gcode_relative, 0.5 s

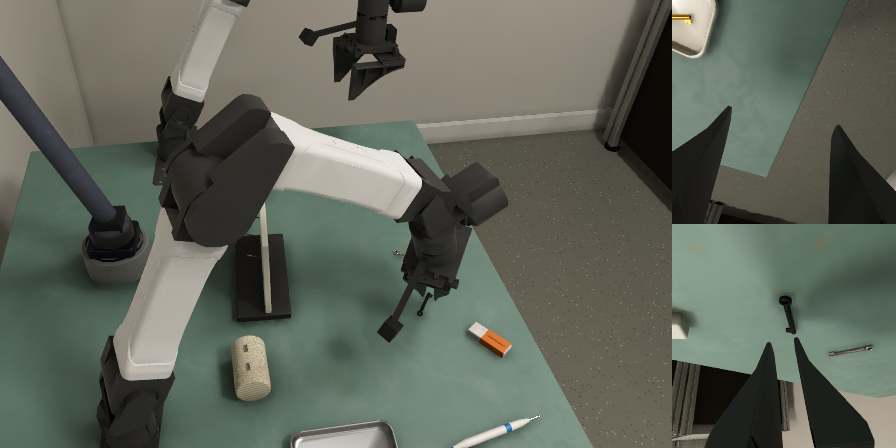R 472 -127 37, 27 43 -86, -87 50 -3, 17. L 394 357 112, -3 -3 -100, -26 97 -2, 75. Camera 247 -730 722, 10 74 -66, 99 -10 4

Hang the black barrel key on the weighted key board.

T1 G91 G1 X-6.7 Y5.3 Z-23.3 A-0.1 B1.3 C-0.1 S16.5
T2 G91 G1 X0.0 Y0.1 Z0.0
